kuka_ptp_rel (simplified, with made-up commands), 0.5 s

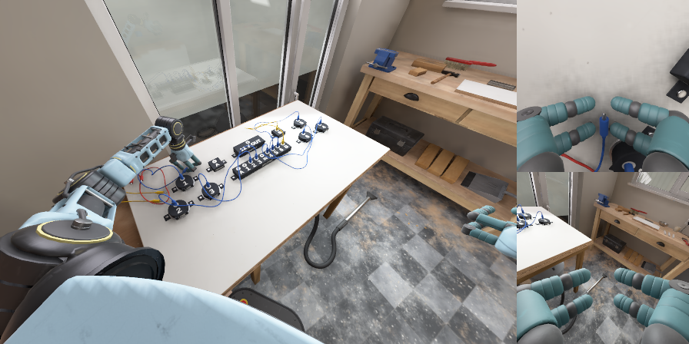R joints -10 19 32 135 39 -64 64, 491 -395 233, 93 0 -36, 11 -96 27, 25, tips 19 -21 109, 19 21 109, -19 21 109, -19 -21 109. L joints 29 56 -24 69 60 -89 83, 470 508 13, -1 0 -100, -4 -100 0, 16, tips 19 16 109, 19 -16 109, -19 -17 109, -19 17 109. Torso joints 695. Base. Head 22 50. Camera 121 27 591, 59 25 -76, 38 -92 0

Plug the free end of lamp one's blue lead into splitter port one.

R: PTP_REL {A1 0.12, A2 0.02, A3 -0.19, A4 0.05, A5 -0.23, A6 -0.10, A7 0.14}
L: PTP_REL {A1 -0.34, A2 -0.20, A3 -0.03, A4 -0.30, A5 -0.16, A6 0.65, A7 -0.14}
L: GRIP(8.7)
L: SET_thumb({thumb_x 0.0, thumb_y -4.5, thumb_z 0.3})
L: SET_index({index_x 0.0, index_y 3.4, index_z 0.6})
L: SET_middle({middle_x 0.0, middle_y 3.4, middle_z 0.7})
L: SET_ring({ring_x 0.0, ring_y -3.7, ring_z 0.3})
